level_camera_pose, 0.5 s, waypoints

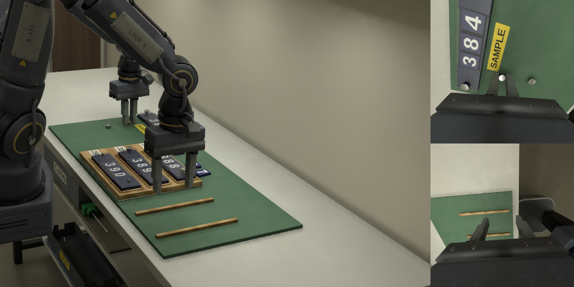R -51 586 1268, 0 100 0, -87 0 -49, 60. L -217 701 1952, 0 100 -1, -78 -1 -63, 15. Base. Camera 726, 2 36 93, 100 -6 0
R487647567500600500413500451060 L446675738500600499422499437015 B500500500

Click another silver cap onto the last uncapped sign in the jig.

L445664729500600499422499437000
